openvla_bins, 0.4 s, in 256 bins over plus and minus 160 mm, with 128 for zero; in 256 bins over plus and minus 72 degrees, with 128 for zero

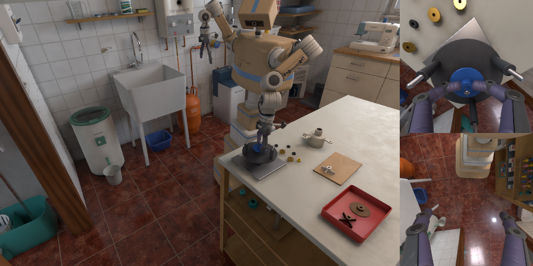R 37 -465 1378, 5 83 55, 39 49 -78, 126, tips 0 -74 146, 0 74 147. L 273 67 997, -2 84 55, -2 55 -84, 16, tips 0 18 129, 0 -15 130. Base. Camera 702, -5 -84 -55

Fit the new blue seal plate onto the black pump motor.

128 128 128 128 128 128 255 128 128 128 128 128 128 129 139 135 128 128 128 2 128 128 128 128 128 128 128 128 128
